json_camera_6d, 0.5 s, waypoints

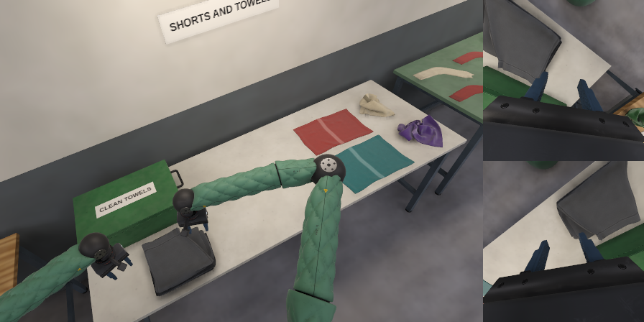R -177 278 1153, 10 66 75, -99 16 0, 58. L -456 414 1076, 11 65 75, -68 60 -42, 58. Base. Camera 1317, -11 -66 -75
{"right": {"position": [-0.177, 0.278, 1.153], "rotation": [0.120, 0.738, -0.664, -0.987, 0.158, -0.002], "gripper": 0.058}, "left": {"position": [-0.456, 0.414, 1.076], "rotation": [0.727, 0.462, -0.508, -0.678, 0.600, -0.425], "gripper": 0.058}, "base": [0.000, 0.000, 0.000]}

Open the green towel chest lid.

{"right": {"position": [-0.180, 0.278, 1.155], "rotation": [0.119, 0.738, -0.665, -0.987, 0.160, 0.001], "gripper": 0.058}, "left": {"position": [-0.458, 0.414, 1.078], "rotation": [0.727, 0.459, -0.510, -0.678, 0.601, -0.424], "gripper": 0.058}, "base": [0.043, 0.036, 0.001]}
